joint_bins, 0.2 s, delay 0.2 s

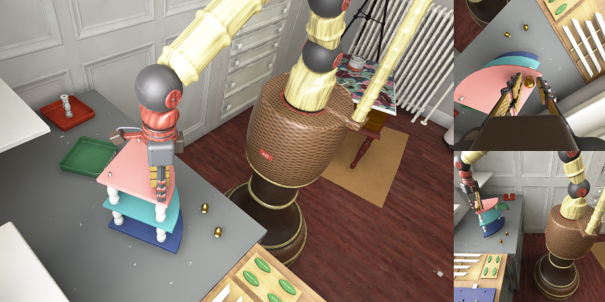R joints 0 27 22 72 0 58 -145, 709 4 1032, 0 0 -100, 57 82 0, 34. Torso joints 248. Base. Camera 997 371 1628, -59 -41 -70, -67 73 14

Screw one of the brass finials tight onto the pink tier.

128 127 128 129 129 127 136 42 128 128 128 128
